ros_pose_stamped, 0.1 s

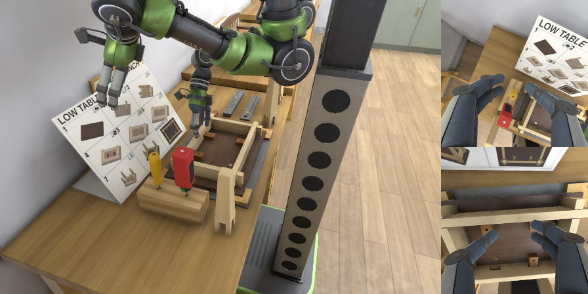R 279 33 864, 0 -5 -100, 4 -100 5, 54, tips 0 -36 145, 12 35 147, -12 35 147. L 351 333 1120, 34 13 -93, 31 -95 -2, 33, tips 0 26 145, 12 -25 146, -12 -25 146. Base. Camera -54 781 1413, 26 -75 -61, -94 -33 0
right_pose: {position: {x: 0.2788, y: 0.0328, z: 0.8636}, orientation: {x: 1.000, y: 0.020, z: 0.001, w: 0.023}}
right_gripper: {position: 0.0543}
right_thumb: {thumb_x: 0.0000, thumb_y: -0.0362, thumb_z: 0.1454}
right_index: {index_x: 0.0115, index_y: 0.0352, index_z: 0.1468}
right_middle: {middle_x: -0.0115, middle_y: 0.0351, middle_z: 0.1468}
left_pose: {position: {x: 0.3506, y: 0.3330, z: 1.1203}, orientation: {x: -0.971, y: -0.155, z: -0.179, w: 0.040}}
left_gripper: {position: 0.0334}
left_thumb: {thumb_x: 0.0000, thumb_y: 0.0258, thumb_z: 0.1451}
left_index: {index_x: 0.0115, index_y: -0.0247, index_z: 0.1464}
left_middle: {middle_x: -0.0115, middle_y: -0.0247, middle_z: 0.1464}
base: {forward: 0.0000, left: 0.0000, turn_left: 0.000}

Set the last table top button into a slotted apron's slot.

right_pose: {position: {x: 0.2962, y: -0.0428, z: 0.8732}, orientation: {x: 0.999, y: 0.037, z: 0.001, w: 0.023}}
right_gripper: {position: 0.0549}
right_thumb: {thumb_x: 0.0000, thumb_y: -0.0365, thumb_z: 0.1460}
right_index: {index_x: 0.0115, index_y: 0.0357, index_z: 0.1468}
right_middle: {middle_x: -0.0115, middle_y: 0.0356, middle_z: 0.1468}
left_pose: {position: {x: 0.3504, y: 0.3325, z: 1.1206}, orientation: {x: -0.971, y: -0.155, z: -0.179, w: 0.041}}
left_gripper: {position: 0.0330}
left_thumb: {thumb_x: 0.0000, thumb_y: 0.0251, thumb_z: 0.1451}
left_index: {index_x: 0.0115, index_y: -0.0240, index_z: 0.1463}
left_middle: {middle_x: -0.0115, middle_y: -0.0240, middle_z: 0.1463}
base: {forward: -0.0002, left: 0.0000, turn_left: 0.000}
